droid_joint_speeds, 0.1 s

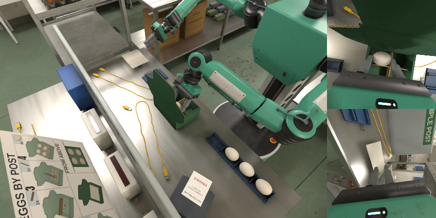R joints 62 94 -72 117 -141 24 -36, 598 -507 86, 90 7 -42, 42 3 91, 17. L joints 86 10 -75 84 -121 98 74, 687 -30 105, 43 5 -90, 11 -99 0, 55. Torso joints 550. Base. Camera 967 360 726, -28 -52 -81, -87 49 -2

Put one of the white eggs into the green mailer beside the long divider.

[0.00, 0.00, 0.00, 0.00, 0.00, 0.00, 0.00, 0.84, -0.08, 0.02, -0.02, 0.01, -0.02, -0.09, -0.02, 0.52, 0.000, 0.000, 0.000, 0.00]
